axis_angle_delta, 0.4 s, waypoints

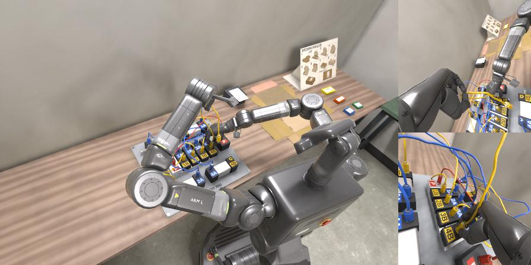R 464 108 903, -8 17 -98, 59 80 9, 7, tips 15 34 124, 24 58 126, 5 55 125, -10 43 56, -22 42 51. L 412 194 1241, 15 -12 -98, -77 61 -19, 0, tips 18 -38 107, 19 -52 108, 6 -45 63, -10 -43 56, -22 -42 51. Base. Camera -169 534 1863, 57 -31 -76, -37 -92 10

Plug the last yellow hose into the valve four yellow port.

right position: -0.1 -0.2 -1.7; rotation: -0.78 0.61 -0.15 0.2; gripper: 0.0; thumb: 0.3 2.2 -0.8; index: -0.3 -1.4 -0.6; middle: 0.0 -0.8 -0.4; ring: 0.0 0.0 0.0; little: 0.0 0.0 0.0
left position: 0.0 0.0 0.0; gripper: 0.0; thumb: 0.1 -0.8 -0.5; index: 0.2 0.8 -0.5; middle: 0.0 0.0 0.0; ring: 0.0 0.0 0.0; little: 0.1 0.1 0.1
base: 0.0 0.0 0.0
